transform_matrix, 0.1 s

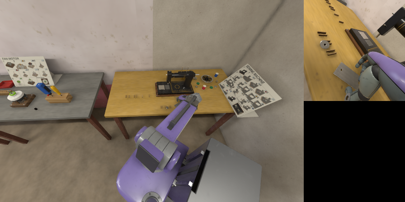R 123 -542 816, 0 0 -100, 92 -40 0, 36, tips 15 10 114, 15 86 115, 7 37 87, -8 31 78, -18 32 70. Base. Head -55 53. Camera -4 108 1669, 34 -49 -80, -82 -57 0
matrix: 0.403 0.915 0.001 0.123 0.915 -0.403 -0.002 -0.542 -0.001 0.002 -1.000 0.816; gripper: 0.036; thumb: 0.015 0.010 0.114; index: 0.015 0.086 0.115; middle: 0.007 0.037 0.087; ring: -0.008 0.031 0.078; little: -0.018 0.032 0.070
base: 0.000 0.000 0.000
head: -0.963 0.926

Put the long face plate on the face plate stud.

matrix: 0.403 0.915 0.006 0.123 0.915 -0.403 0.002 -0.543 0.004 0.005 -1.000 0.800; gripper: 0.029; thumb: 0.016 0.014 0.108; index: 0.016 0.081 0.109; middle: 0.007 0.036 0.087; ring: -0.008 0.031 0.077; little: -0.018 0.032 0.071
